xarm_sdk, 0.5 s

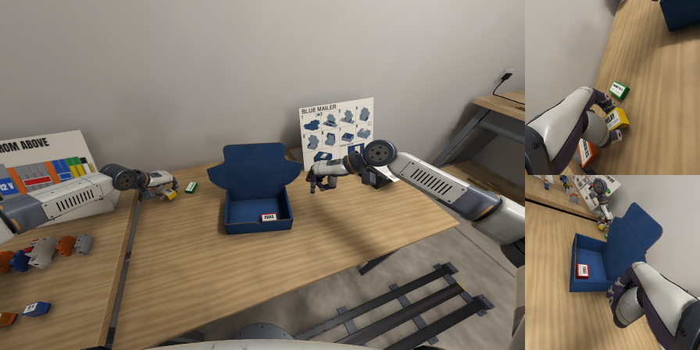R 517 -175 155, -6 19 -98, 42 89 14, 0, tips 21 44 80, 18 47 124, 6 43 74, -10 40 66, -22 39 60. L 599 390 42, 9 13 -99, -85 53 -1, 31, tips 15 -23 124, 24 -68 125, 7 -68 126, -10 -40 61, -21 -39 55. Base. Head 0 45. Camera 133 1 615, 71 0 -71, 0 -100 0
right.set_servo_cartesian([517.4, -174.8, 154.9, 171.7, -7.7, 155.8])
right.set_gripper_position(0)
right.move_thumb(20.8, 43.9, 80.3)
right.move_index(17.7, 47.4, 124.4)
right.move_middle(6.0, 43.2, 74.4)
right.move_ring(-10.1, 40.0, 66.5)
right.move_little(-22.3, 38.6, 60.0)
left.set_servo_cartesian([598.7, 390.4, 42.4, -179.7, 8.9, -122.2])
left.set_gripper_position(272)
left.move_thumb(15.3, -22.6, 124.4)
left.move_index(23.7, -68.4, 125.5)
left.move_middle(6.9, -68.2, 125.6)
left.move_ring(-9.7, -39.9, 61.4)
left.move_little(-20.5, -39.0, 54.9)
base.move(0.0, 0.0, 0.0)
head.move(-0.1, 45.0)

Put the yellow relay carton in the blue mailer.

right.set_servo_cartesian([516.6, -175.3, 155.3, 171.7, -7.6, 155.8])
right.move_thumb(20.8, 44.0, 80.1)
right.move_index(17.5, 47.6, 124.4)
right.move_middle(6.0, 43.2, 74.3)
right.move_ring(-10.0, 40.0, 66.4)
right.move_little(-21.9, 38.6, 60.5)
left.set_servo_cartesian([559.9, 323.9, 118.9, -179.9, 8.8, -133.4])
left.set_gripper_position(139)
left.move_thumb(16.4, -43.0, 119.4)
left.move_index(22.7, -59.3, 122.6)
left.move_middle(6.3, -57.6, 122.2)
left.move_ring(-9.6, -40.8, 57.2)
left.move_little(-20.6, -39.5, 52.8)
